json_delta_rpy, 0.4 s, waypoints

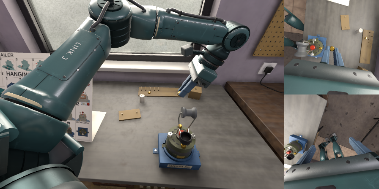R 351 -261 284, 1 0 -100, -37 -93 0, 110. L 487 130 256, -17 38 -91, 91 42 1, 14. Base. Camera 102 48 526, 66 44 -61, 55 -83 0

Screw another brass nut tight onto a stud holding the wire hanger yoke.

{"right": {"position": {"x": -0.2, "y": -0.2, "z": -0.3}}, "left": {"position": {"x": -38.1, "y": -88.4, "z": 21.7}, "rotation": {"roll": -0.4, "pitch": 0.1, "yaw": 17.1}, "grip": 0.00}}
